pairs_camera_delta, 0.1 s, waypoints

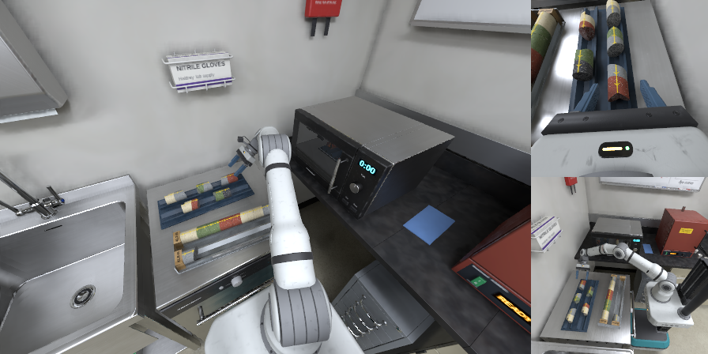R -165 -40 968, -68 71 17, -46 -60 65, 74. Base. Camera 708, 0 -74 -67

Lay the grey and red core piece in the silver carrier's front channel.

position x=-20 y=+36 z=+12 rotation rx=+0.0 ry=+0.7 rz=+0.1 | base forward=-1 left=+0 turn_left=+0.0
